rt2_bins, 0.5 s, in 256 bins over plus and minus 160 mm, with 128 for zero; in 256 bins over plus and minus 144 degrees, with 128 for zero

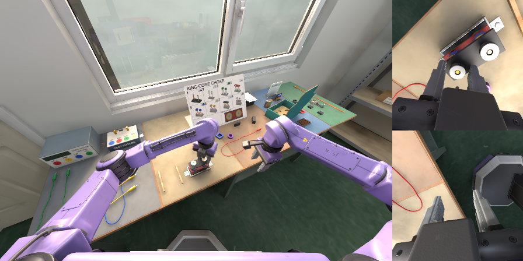R 413 -268 883, 0 0 -100, -98 -18 0, 51. L 465 -40 835, 0 0 -100, 41 91 0, 38. Base. Head 0 47. Camera 130 0 1394, 68 0 -73, 0 -100 0

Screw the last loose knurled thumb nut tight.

0 128 128 128 128 128 128 117 125 135 146 128 128 137 151 128 128 128 128 128
